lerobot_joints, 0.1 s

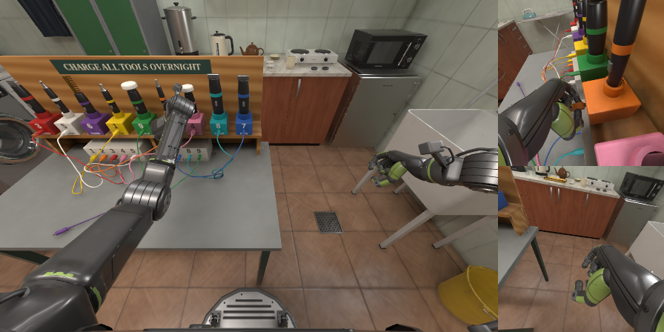R joints -9 127 -23 119 50 1 103, 437 -374 167, 16 43 -89, 96 -26 5, 16, tips 17 25 107, 17 69 108, 7 43 74, -10 40 66, -21 39 59. L joints 61 6 -14 55 -29 -97 104, 683 335 146, 46 9 -88, 16 -99 -2, 0, tips 11 -39 104, 18 -62 108, 6 -45 63, -10 -43 55, -22 -42 51. Torso joints 386. Base. Head 0 46. Camera 99 -2 556, 70 0 -72, 0 -100 0
{"right_j1.pos": -9.0, "right_j2.pos": 127.2, "right_j3.pos": -23.3, "right_j4.pos": 118.9, "right_j5.pos": 49.9, "right_j6.pos": 0.5, "right_j7.pos": 103.0, "right_grip.pos": 17, "right_thumb_x.pos": 16.8, "right_thumb_y.pos": 25.2, "right_thumb_z.pos": 106.6, "right_index_x.pos": 17.0, "right_index_y.pos": 69.1, "right_index_z.pos": 107.8, "right_middle_x.pos": 6.5, "right_middle_y.pos": 43.1, "right_middle_z.pos": 73.8, "right_ring_x.pos": -9.8, "right_ring_y.pos": 39.9, "right_ring_z.pos": 65.9, "right_little_x.pos": -20.9, "right_little_y.pos": 39.5, "right_little_z.pos": 59.2, "left_j1.pos": 60.6, "left_j2.pos": 6.0, "left_j3.pos": -13.5, "left_j4.pos": 55.2, "left_j5.pos": -28.8, "left_j6.pos": -97.2, "left_j7.pos": 104.0, "left_grip.pos": 0, "left_thumb_x.pos": 11.2, "left_thumb_y.pos": -39.2, "left_thumb_z.pos": 103.6, "left_index_x.pos": 17.7, "left_index_y.pos": -62.1, "left_index_z.pos": 108.3, "left_middle_x.pos": 6.4, "left_middle_y.pos": -44.6, "left_middle_z.pos": 62.6, "left_ring_x.pos": -10.0, "left_ring_y.pos": -42.8, "left_ring_z.pos": 55.5, "left_little_x.pos": -22.1, "left_little_y.pos": -41.6, "left_little_z.pos": 50.5, "t1.pos": 385.7, "forward.pos": 0.0, "left.pos": 0.0, "turn_left.pos": 0.0, "pan.pos": 0.0, "tilt.pos": 45.9}

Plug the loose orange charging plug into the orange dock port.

{"right_j1.pos": -9.2, "right_j2.pos": 127.2, "right_j3.pos": -23.2, "right_j4.pos": 118.7, "right_j5.pos": 49.9, "right_j6.pos": 0.6, "right_j7.pos": 103.0, "right_grip.pos": 17, "right_thumb_x.pos": 16.2, "right_thumb_y.pos": 24.9, "right_thumb_z.pos": 106.2, "right_index_x.pos": 17.0, "right_index_y.pos": 69.6, "right_index_z.pos": 107.9, "right_middle_x.pos": 6.6, "right_middle_y.pos": 43.1, "right_middle_z.pos": 73.9, "right_ring_x.pos": -9.9, "right_ring_y.pos": 39.8, "right_ring_z.pos": 65.8, "right_little_x.pos": -20.7, "right_little_y.pos": 39.5, "right_little_z.pos": 59.3, "left_j1.pos": 62.4, "left_j2.pos": 5.1, "left_j3.pos": -13.7, "left_j4.pos": 51.6, "left_j5.pos": -29.3, "left_j6.pos": -95.4, "left_j7.pos": 106.0, "left_grip.pos": 0, "left_thumb_x.pos": 22.3, "left_thumb_y.pos": -64.1, "left_thumb_z.pos": 83.4, "left_index_x.pos": 25.8, "left_index_y.pos": -29.2, "left_index_z.pos": 83.4, "left_middle_x.pos": 6.4, "left_middle_y.pos": -44.6, "left_middle_z.pos": 62.5, "left_ring_x.pos": -10.1, "left_ring_y.pos": -43.0, "left_ring_z.pos": 55.3, "left_little_x.pos": -21.8, "left_little_y.pos": -41.6, "left_little_z.pos": 50.5, "t1.pos": 385.7, "forward.pos": 0.0, "left.pos": 0.1, "turn_left.pos": 0.0, "pan.pos": -0.1, "tilt.pos": 45.8}
